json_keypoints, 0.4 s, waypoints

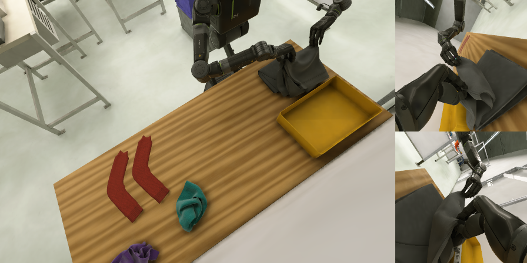R 441 49 957, 36 39 -85, -19 92 34, 3, tips 15 29 125, 21 46 124, 5 48 126, -13 48 122, -28 48 109. L 435 230 957, 39 -36 -85, 12 93 -34, 0, tips 14 -35 124, 24 -47 125, 4 -48 126, -13 -47 122, -28 -49 109. Base. Camera 908 -669 1786, -41 10 -91, 51 85 -14
{"right": {"points": [398.2, 2.7, 1058.7, 443.5, 38.9, 953.0, 439.1, 59.9, 960.8], "thumb": [15.4, 29.5, 124.7], "index": [20.8, 46.5, 124.3], "middle": [4.9, 48.2, 125.9], "ring": [-13.0, 47.6, 121.9], "little": [-28.0, 48.4, 109.3]}, "left": {"points": [388.4, 273.9, 1058.4, 436.6, 239.6, 953.5, 434.2, 221.0, 960.4], "thumb": [14.0, -34.8, 124.3], "index": [23.9, -47.0, 124.6], "middle": [3.7, -47.8, 125.5], "ring": [-12.6, -46.8, 121.7], "little": [-27.7, -48.8, 109.4]}, "base": [0.0, 0.0, 0.000]}

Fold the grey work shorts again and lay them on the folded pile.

{"right": {"points": [376.2, 2.0, 1039.9, 422.2, 39.7, 935.2, 418.3, 58.1, 942.0], "thumb": [17.9, 58.3, 113.7], "index": [18.6, 33.6, 117.4], "middle": [5.0, 39.3, 121.0], "ring": [-12.9, 47.3, 121.8], "little": [-27.9, 48.4, 109.4]}, "left": {"points": [366.0, 273.0, 1039.7, 414.9, 238.9, 935.1, 412.4, 220.2, 942.0], "thumb": [17.2, -56.6, 116.4], "index": [20.1, -36.6, 120.1], "middle": [4.3, -42.3, 122.6], "ring": [-12.6, -46.7, 121.6], "little": [-27.6, -48.8, 109.4]}, "base": [0.0, 0.1, 0.000]}
